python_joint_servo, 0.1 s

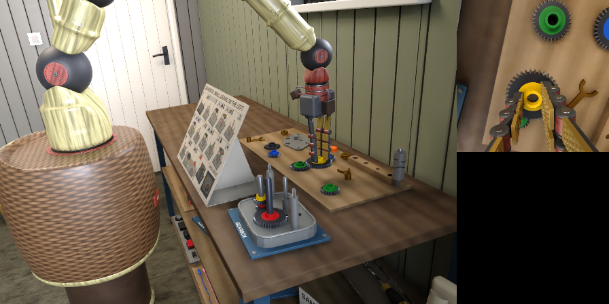R joints -3 31 32 75 0 40 57, 677 35 96, 1 0 -100, 81 59 1, 22. Torso joints 252. Base. Camera 428 -911 494, -1 93 -36, 99 -3 -10
arm.servo_j([-0.052, 0.535, 0.566, 1.318, 0.000, 0.704, 0.996])
arm.gripper.move(0.022)
torso.move(0.252)
base.move(0.000, 0.000, 0.000)

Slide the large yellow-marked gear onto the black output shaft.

arm.servo_j([-0.003, 0.440, 0.574, 1.394, 0.000, 0.725, 0.959])
arm.gripper.move(0.012)
